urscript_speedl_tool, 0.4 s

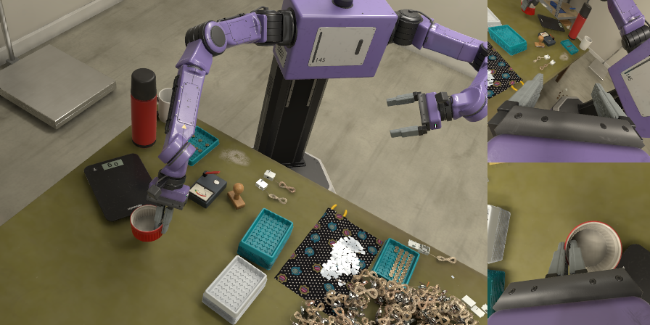R -65 1086 775, -12 90 -43, -97 -1 24, 10. L 551 887 1072, -87 47 13, 0 -28 96, 94. Camera 1168, 10 72 68, 99 -14 0

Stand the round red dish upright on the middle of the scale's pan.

speedl(in_tool([-0.066, 0.105, -0.032, -0.32, -0.01, 0.61]), a=5) # right
rq_move(255) # right
speedl(in_tool([0.000, 0.000, 0.000, 0.00, 0.00, 0.00]), a=5) # left
rq_move(0) # left
